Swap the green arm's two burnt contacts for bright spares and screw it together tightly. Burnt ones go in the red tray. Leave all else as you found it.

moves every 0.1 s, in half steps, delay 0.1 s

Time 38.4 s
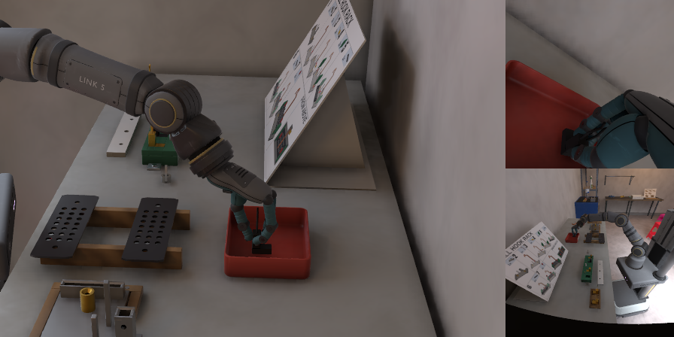C525 R503637484510600500588491454004t512528604i521546606m505544605e402583523

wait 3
Rt501503500i499496499m500500499
Rt499500500i500499500m500501500
Rt500499500i500501500
Rt500499500i500502500m500502501
Rt501498499i499502499m500503500
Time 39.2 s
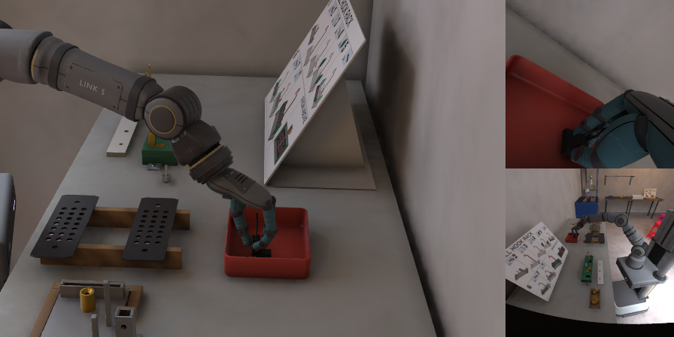C525 R503638484510600499588491454007t512527604i521548607m505544604e402583523

Rt501497500i499503500m500503500
R500500500t501493500i499510499m500510500
Ri500508500m500510501
Rt500497500i500506499
Rt500501500
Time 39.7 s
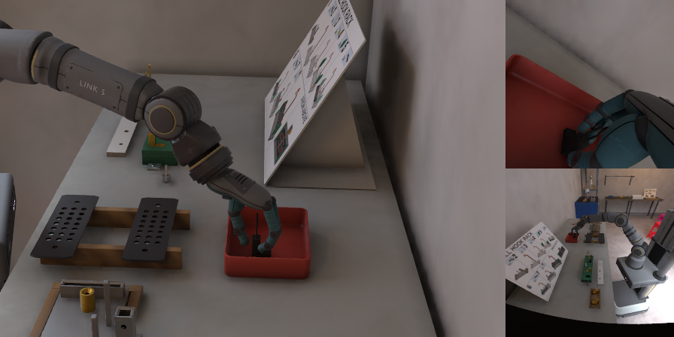C525 R503638484510600499588491454023t513520604i520556606m505555605e402583523

R500492500
R500476500
R500448500
R500414500
R497388509
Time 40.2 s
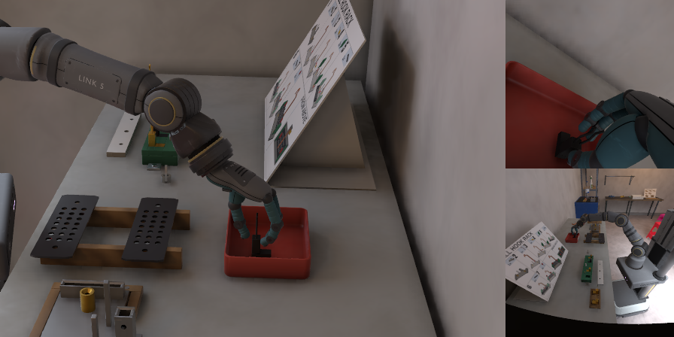C525 R503631484510600499588491454022t513522604i520557605m505556605e401583524

R490378524
R477390549
R462414576e453452537
R450444603501500502500
R440470620
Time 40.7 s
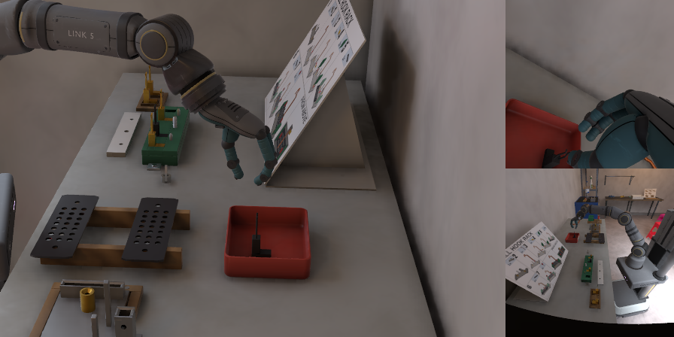C525 R498612494510600499588491454022t513522604i520557605m505556605e395576529

R437486630499500502500
R434496633499500502500
R432500633499500504500
R432500633
R434500633499500504500
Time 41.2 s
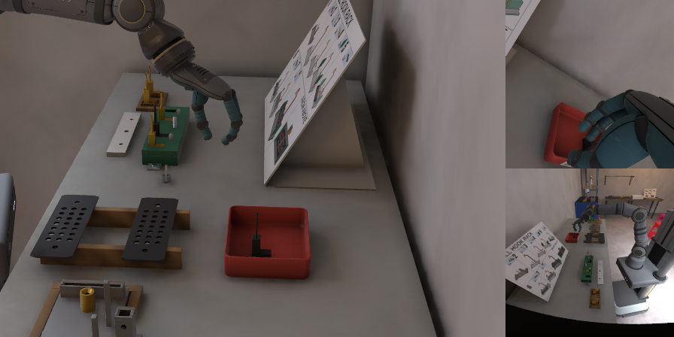C525 R485610520509600499589492454022t513522604i520557605m505556605e379567543

R434500635
R434500635499498504500
R434500635
R434500633
R434500633499500504500
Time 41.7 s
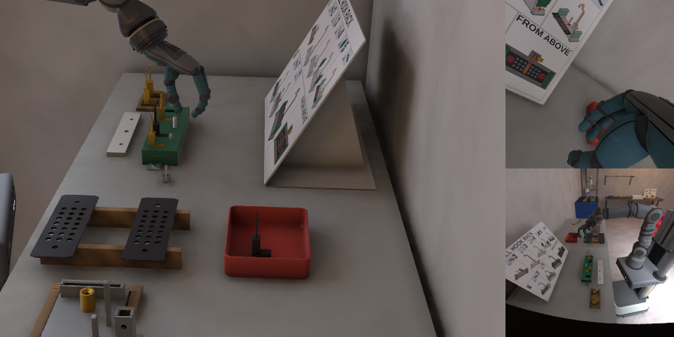C525 R472610547507600498589493455022t513522604i520557605m505556605e366564551

R434500633
R434500633
R439510623
R447528608501500502500
R462558581e491500513
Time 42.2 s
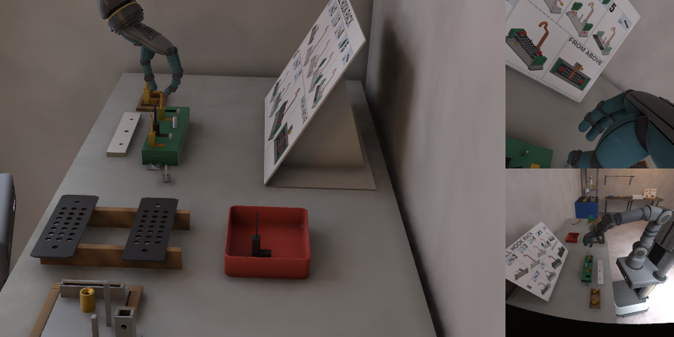C525 R459612572506600498589494455022t513522604i520557605m505556605e359565555

R475590549
R489604524501500502500
R495602510
R499582502
R500556500
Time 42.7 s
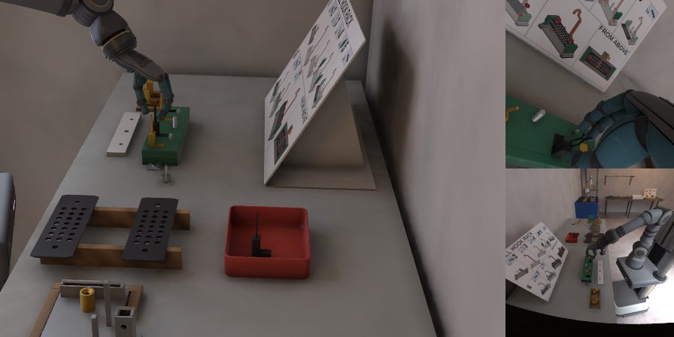C525 R456629579505600497589495455022t513522604i520557605m505556605e361564556

R502534499
hold
hold
hold
hold
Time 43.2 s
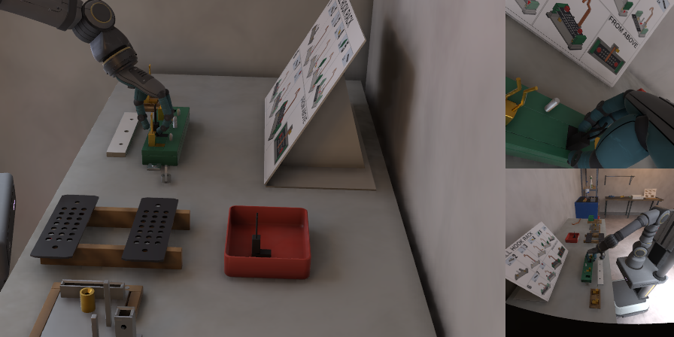C525 R456634579505600498589495455022t513522604i520557605m505556605e363564555

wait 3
R501500498
hold
hold
Rt500505500i500496500m500495500
hold
Rt500505500i500496500m500495500
Rt500504500i500495500m500495500
Rt500504500m500495500
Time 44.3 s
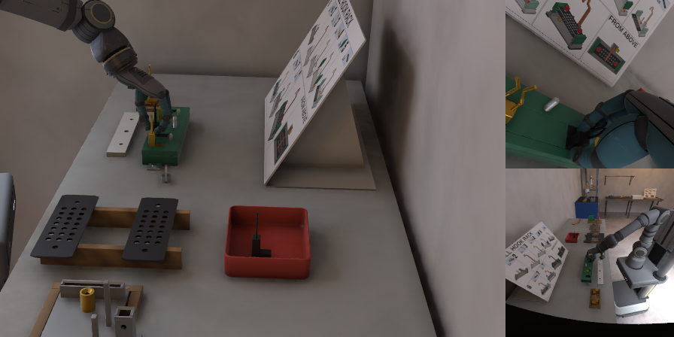C525 R456634579505600498589495455013t513527604i520553605m505551605e363564555

Rt500504500i500495500m500495500
Rt500504500i500495500m500494500
Rt500499500i499500500m500494500
Rt500503499i499498499m500499499
Rt501508497i499496498m500499498
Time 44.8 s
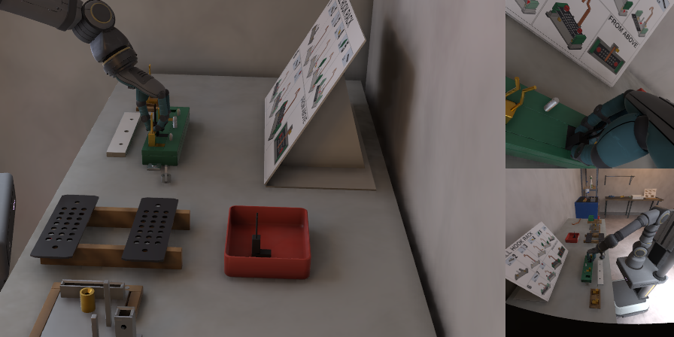C525 R456634579505600498589495455006t513529605i520550606m505544606e362564555

R501498498t501506498i500497499m500502499
R501492498t501506499i500496499m500500499
R501476498
R502454499
R501426498m500499500
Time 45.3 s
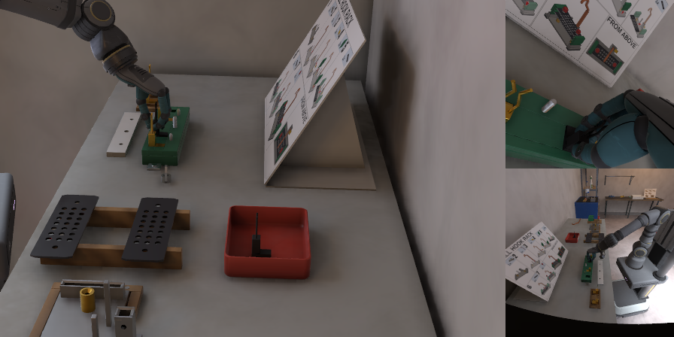C525 R456631579505600498589495455004t513531605i521550606m505545604e361564556

R505400494i499495498
R513390479t501505498
R525400459t501507498i498494498m500498500
R541424429
R556454404
